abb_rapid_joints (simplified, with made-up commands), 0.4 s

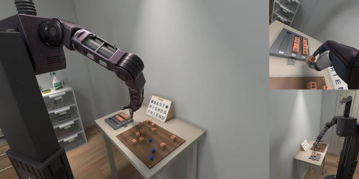R joints -3 63 -50 89 -12 10 62, 331 -272 68, 12 20 -97, 81 55 21, 9, tips 13 24 104, 13 54 105, 5 38 53, -8 35 48, -18 35 43. Torso joints 893. Base. Camera -355 -658 491, 85 42 -30, 41 -91 -11
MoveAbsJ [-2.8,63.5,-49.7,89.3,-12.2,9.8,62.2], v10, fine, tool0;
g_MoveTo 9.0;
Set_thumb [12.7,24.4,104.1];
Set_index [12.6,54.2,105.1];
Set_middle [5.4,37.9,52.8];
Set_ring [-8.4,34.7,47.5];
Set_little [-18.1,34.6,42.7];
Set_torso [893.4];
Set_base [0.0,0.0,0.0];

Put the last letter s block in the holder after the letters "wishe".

MoveAbsJ [22.2,60.5,-73.0,83.2,-36.4,27.4,65.3], v300, fine, tool0;
g_MoveTo 0.0;
Set_thumb [13.7,35.5,101.1];
Set_index [14.9,43.6,102.1];
Set_ring [-8.4,35.7,46.5];
Set_little [-17.4,33.9,43.1];
Set_base [0.1,-0.2,0.0];
